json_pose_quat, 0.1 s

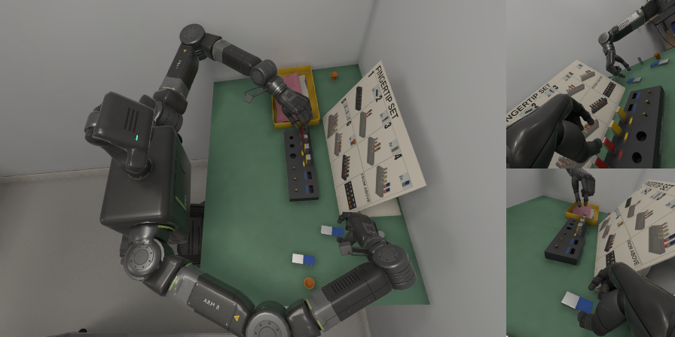R 563 -175 62, -36 10 -93, 28 96 0, 25, tips 15 19 124, 16 75 125, 6 44 74, -10 40 66, -21 39 59. L 505 178 130, 28 -35 -90, -56 70 -44, 14, tips 15 -26 124, 15 -68 126, 6 -43 74, -10 -40 66, -21 -39 60. Base. Camera 394 -324 846, -9 46 -89, 99 -9 -14
{"right": {"position": [0.563, -0.175, 0.062], "rotation": [0.186, -0.137, -0.972, -0.026], "gripper": 0.025, "thumb": [0.015, 0.019, 0.124], "index": [0.016, 0.075, 0.125], "middle": [0.006, 0.044, 0.074], "ring": [-0.010, 0.040, 0.066], "little": [-0.021, 0.039, 0.059]}, "left": {"position": [0.505, 0.178, 0.130], "rotation": [0.075, -0.322, 0.919, -0.214], "gripper": 0.014, "thumb": [0.015, -0.026, 0.124], "index": [0.015, -0.068, 0.126], "middle": [0.006, -0.043, 0.074], "ring": [-0.010, -0.040, 0.066], "little": [-0.021, -0.039, 0.060]}, "base": [0.000, 0.000, 0.000]}

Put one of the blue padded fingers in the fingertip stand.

{"right": {"position": [0.564, -0.175, 0.060], "index": [0.015, 0.075, 0.125], "middle": [0.006, 0.043, 0.074], "ring": [-0.010, 0.040, 0.065], "little": [-0.021, 0.039, 0.060]}, "left": {"position": [0.505, 0.178, 0.129], "gripper": 0.015, "index": [0.015, -0.067, 0.126], "ring": [-0.010, -0.040, 0.065]}}
